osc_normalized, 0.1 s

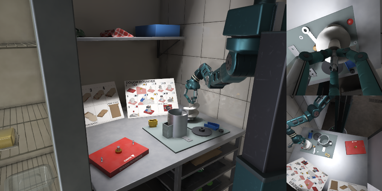R 662 -142 161, 0 0 -100, -55 -83 0, 10, tips 0 -14 151, 12 7 152, -11 6 151. Base. Camera -501 546 601, 92 -26 -29, -27 -96 -1

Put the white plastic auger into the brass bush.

[-0.001, 0.001, 0.061, 0.000, 0.000, 0.000, 1.00, 0.000, 0.006, -0.004, -0.007, -0.004, -0.006, 0.010, -0.007, -0.004, 0.000, 0.000, 0.000]
